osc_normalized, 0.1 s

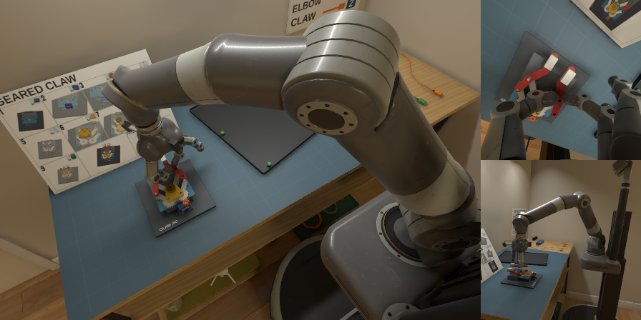R 528 390 878, 3 -5 -100, 52 -85 6, 6, tips 0 -17 158, 30 95 176, 0 12 161, -30 95 176. Base. Camera 53 415 1474, 53 -27 -80, -50 -87 -4

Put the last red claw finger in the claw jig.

[0.002, 0.001, -0.010, 0.017, 0.008, 0.006, 1.00, 0.000, 0.000, 0.000, 0.000, 0.000, 0.000, 0.000, 0.000, 0.000, 0.000, 0.000, 0.000, 0.000, 0.000, 0.000]
